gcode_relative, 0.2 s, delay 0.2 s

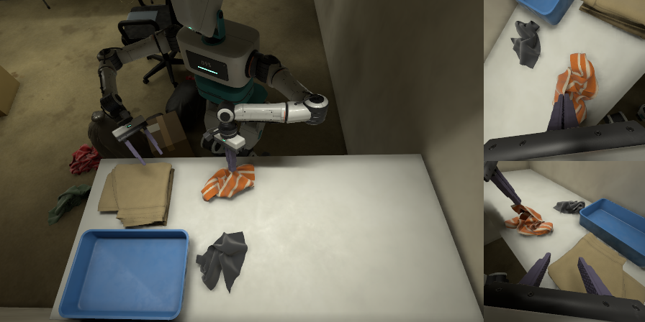R 568 -38 979, 27 65 -71, 93 -38 0, 69. L 448 282 959, 31 18 -93, -24 -94 -26, 2. Base. Camera 814 584 1869, -40 -27 -88, -48 87 -5

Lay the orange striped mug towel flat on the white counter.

T2 G91 G1 X2.1 Y0.8 Z21.2 A-0.1 B-1.6 C-1.0 S0.4
